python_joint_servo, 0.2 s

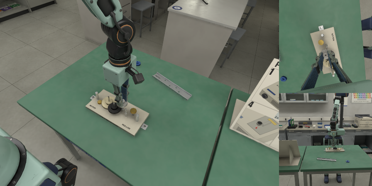R joints -7 26 -18 126 17 29 66, 407 -60 97, 1 0 -100, -100 -1 -1, 19. Torso joints 384. Base. Camera 109 -293 564, 58 31 -75, 52 -85 5
arm.servo_j([-0.118, 0.461, -0.314, 2.207, 0.290, 0.506, 1.146])
arm.gripper.move(0.019)
torso.move(0.384)
base.move(0.000, 0.000, 0.000)

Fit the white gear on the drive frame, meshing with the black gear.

arm.servo_j([-0.115, 0.472, -0.308, 2.206, 0.297, 0.496, 1.142])
arm.gripper.move(0.000)
